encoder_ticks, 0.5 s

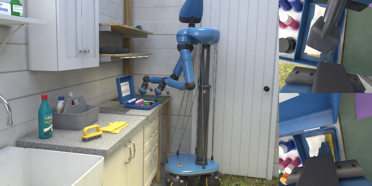R joints -38 21 76 -3 -82 42, 512 109 38, 23 12 -96, -6 -99 -14, 2. L joints -33 -21 121 -20 -80 28, 369 117 47, 46 10 -88, -5 -99 -14, 2. Torso joints 785. Base. Camera -272 3079 538, 26 -96 -14, -97 -26 1
1616,2283,2914,2017,1119,2529,2,1673,1805,3423,1823,1143,2367,2,785,0,0,2048

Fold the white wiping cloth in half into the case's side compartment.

1619,2278,2913,2018,1124,2526,26,1666,1807,3413,1821,1148,2377,26,785,0,0,2048
